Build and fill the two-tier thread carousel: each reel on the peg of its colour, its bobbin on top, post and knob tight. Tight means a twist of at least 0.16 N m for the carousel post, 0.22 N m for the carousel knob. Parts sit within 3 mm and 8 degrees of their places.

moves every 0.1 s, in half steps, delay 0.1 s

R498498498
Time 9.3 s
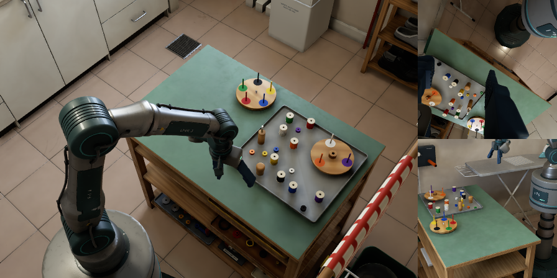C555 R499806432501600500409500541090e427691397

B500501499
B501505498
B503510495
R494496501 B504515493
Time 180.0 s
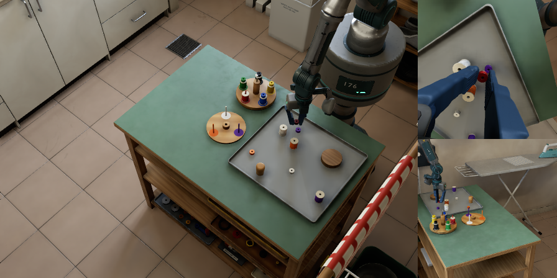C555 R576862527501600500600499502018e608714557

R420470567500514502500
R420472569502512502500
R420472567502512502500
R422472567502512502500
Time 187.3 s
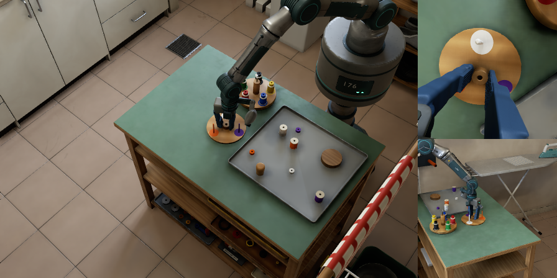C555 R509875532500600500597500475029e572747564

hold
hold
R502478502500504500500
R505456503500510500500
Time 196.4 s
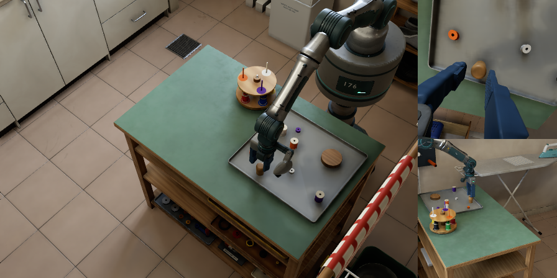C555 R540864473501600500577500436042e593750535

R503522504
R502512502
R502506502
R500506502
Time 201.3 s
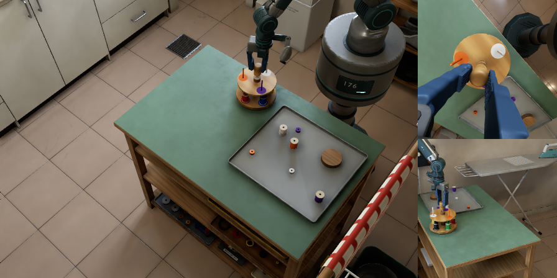C555 R544837575500600500597500475031e605702592

R502510500
R502508502
R502506502
R502504502
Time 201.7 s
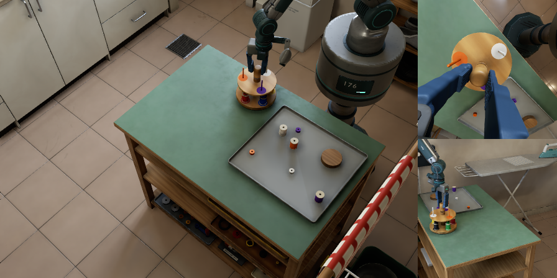C555 R544840575500600500597500475031e603703591

R502502502
hold
hold
R500500498500528500500
R499500494500560500500
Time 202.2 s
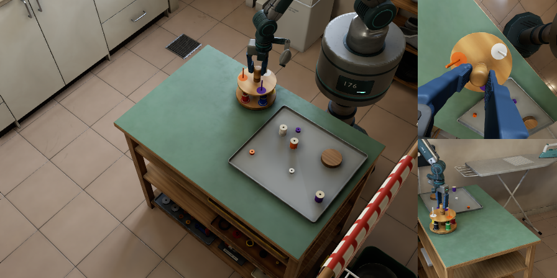C555 R544841575500600500597500475031e602704591

R496500491500588502500
R492500491500604502500
R490500492500612502500
R489500494500616502500
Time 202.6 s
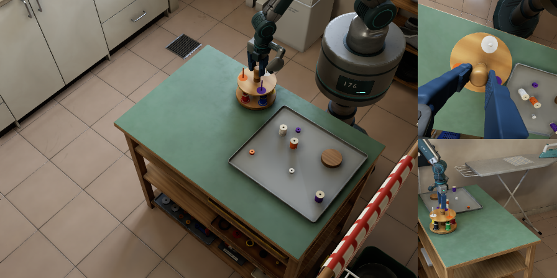C555 R543841573501600500567500425031e601704590

R487500497500616502500
R486500501502616502500
R487500505502614502500
R487500507502614502500
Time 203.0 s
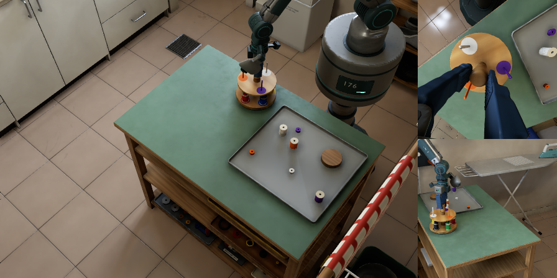C555 R539841572500600499487499401031e600705590

R490500510502616502500
R490500512502616500500
R495500513502616500500
R497500515504616499500
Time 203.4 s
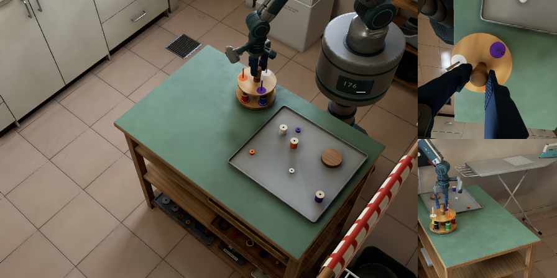C555 R537841574500600499417499444031e598706591

R499500516504616497500
R503500516502614498500
R507500515502616498500
R509500513500614498500
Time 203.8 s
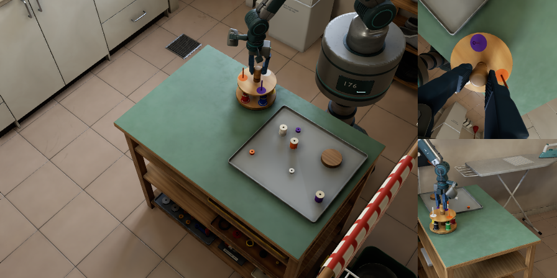C555 R536841577499600500403499525031e598706592

R510500510500602498500
R510500508500584498500
R507500505500550498500
hold
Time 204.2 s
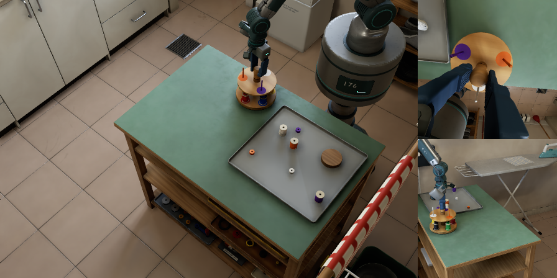C555 R538841579500600500446499584031e599705593

hold
hold
R502500500500500500512
hold
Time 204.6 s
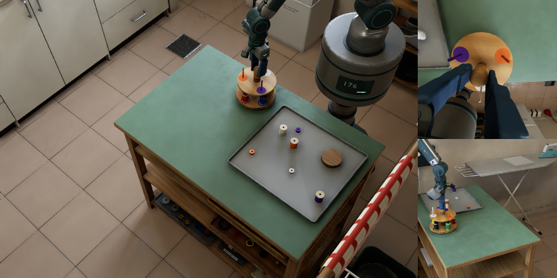C555 R538841580500600501452499588031e599705593

hold
hold
hold
hold
R500496500498490500500
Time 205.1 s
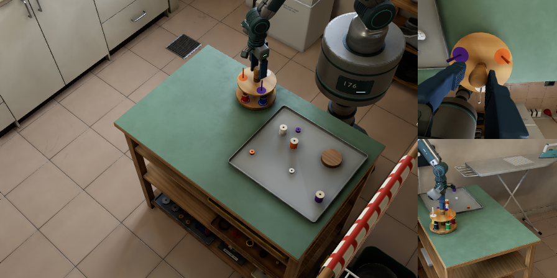C555 R538841580500600501452499588043e599705593

R496496501498472500500
R494496499500444500500
R493496493500414500500
R493498487498394500500
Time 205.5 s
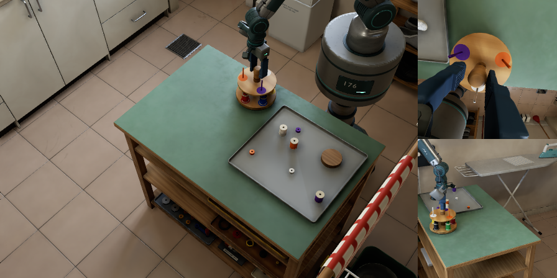C555 R537841579500600500434500575043e598706593

R495498485498388500500
R499498484500386500500
R503498483500386500500
R507498484498386500500
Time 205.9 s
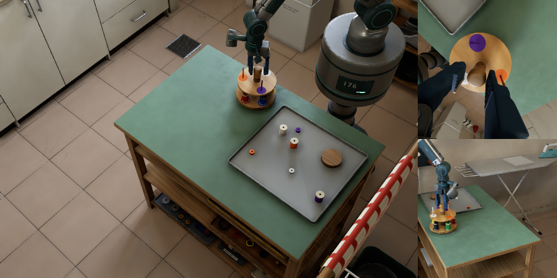C555 R535841576500600501400500504043e597707591

R511496485498386500500
R514496487498388500500
R516496489498388500500
R517498493498386500500
